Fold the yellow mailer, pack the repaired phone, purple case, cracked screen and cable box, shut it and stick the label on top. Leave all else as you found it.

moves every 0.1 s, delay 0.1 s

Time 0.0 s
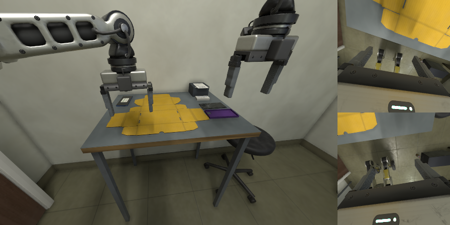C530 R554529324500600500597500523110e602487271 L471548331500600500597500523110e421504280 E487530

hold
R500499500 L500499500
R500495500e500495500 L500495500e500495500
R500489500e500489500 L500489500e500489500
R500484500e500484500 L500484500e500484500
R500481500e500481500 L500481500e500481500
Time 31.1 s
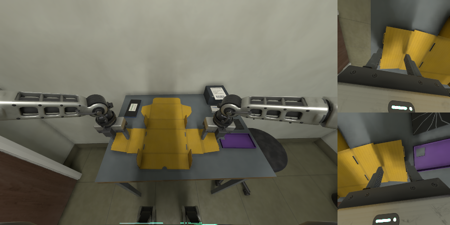C548 R550623319493600499600507499061e611542283 L443623319507600500600493500061e388534281 E500548

R486482500501500507500e502492499 L514482500500500493500
R485484500501500508500 L515484500500500492500
R485487500500499508500 L515487500500500492500
R488490500500499507500 L512491500500500493500
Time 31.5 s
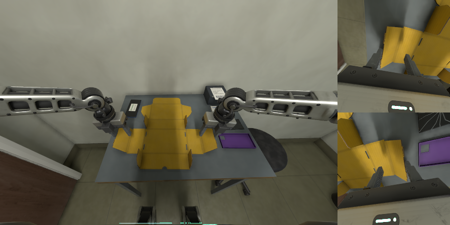C548 R546616319487599500599513499060e612540283 L447616319513599500599487500060e387532280 E500548

R504500500500500508500 L495501500500500492500
R521511500500500509500 L479511500500500491500
R527520499500500508500 L474519500500500492500
R520523500500500507500 L480523500500501493500
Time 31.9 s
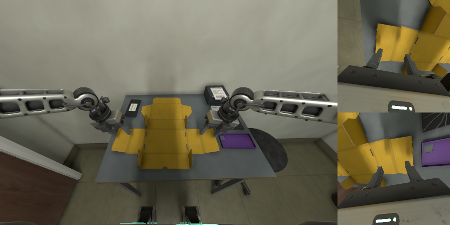C548 R547615319475597499597525500060e616540277 L446615319526597500597474500060e383534274 E500548

R510521500500500509500 L490522500500500491500
R500516500500500512500 L499516500500500488500
R493508500500500513500 L507507500500500487500
R490500500500500512500 L511499500500500488500
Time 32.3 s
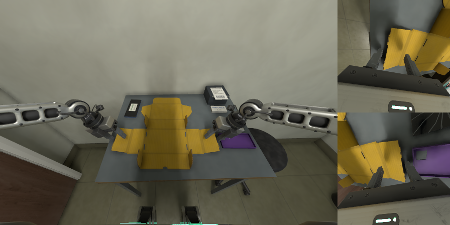C548 R552623319463593499593537500060e619544271 L441624319537593499593463500060e380539269 E500548

R490491500501500508500 L511491500500500492500
R490484500 L510485500
R487481500 L512482500
R485482500 L514481500e501490504
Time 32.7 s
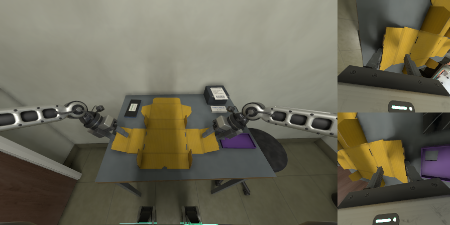C548 R548621319450587500587550500060e620545270 L445621319550587499587450500060e380540268 E500548

R483483500499500501500 L517482500500500499500
R481482500499500502500 L519482500500500498500
R479481500500500503500 L521481500500500497500
R477480501500500504500e496493509 L524480500500500496500
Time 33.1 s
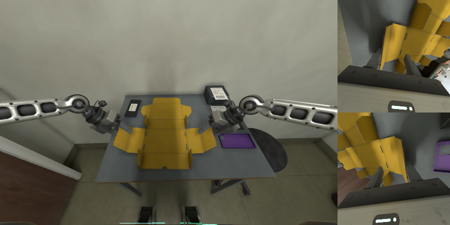C548 R541613319449586499586551500060e619543272 L452613319551586499586449500060e380536270 E500548

R473481500500500504500e493495512 L527482500500500496500
R470484500500500503500e490500514 L529485500500500496500
R470489500e488501516 L530488500
R471493500e487500517 L529492500
